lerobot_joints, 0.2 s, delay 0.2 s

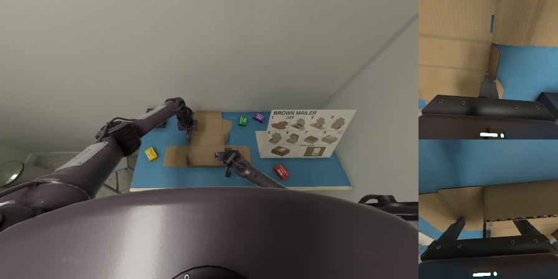R joints 2 25 -49 89 8 -55 48, 437 -109 18, 46 -1 -89, 2 100 0, 109. L joints 55 10 -77 38 -56 -27 104, 585 110 46, 14 0 -99, 1 100 0, 0. Torso joints 906. Base. Camera 118 -1 798, 48 -1 -88, -2 -100 0
{"right_j1.pos": 1.9, "right_j2.pos": 24.8, "right_j3.pos": -49.0, "right_j4.pos": 89.4, "right_j5.pos": 8.0, "right_j6.pos": -54.7, "right_j7.pos": 47.8, "right_grip.pos": 100, "left_j1.pos": 55.2, "left_j2.pos": 9.7, "left_j3.pos": -77.0, "left_j4.pos": 38.0, "left_j5.pos": -55.8, "left_j6.pos": -27.1, "left_j7.pos": 104.0, "left_grip.pos": 0, "t1.pos": 905.7, "forward.pos": 0.0, "left.pos": 0.0, "turn_left.pos": 0.0}

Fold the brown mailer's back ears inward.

{"right_j1.pos": 2.1, "right_j2.pos": 24.2, "right_j3.pos": -49.1, "right_j4.pos": 87.5, "right_j5.pos": 7.7, "right_j6.pos": -53.6, "right_j7.pos": 47.9, "right_grip.pos": 100, "left_j1.pos": 54.7, "left_j2.pos": 13.8, "left_j3.pos": -76.0, "left_j4.pos": 46.7, "left_j5.pos": -59.3, "left_j6.pos": -29.7, "left_j7.pos": 108.1, "left_grip.pos": 0, "t1.pos": 904.8, "forward.pos": 0.1, "left.pos": 0.0, "turn_left.pos": 0.0}
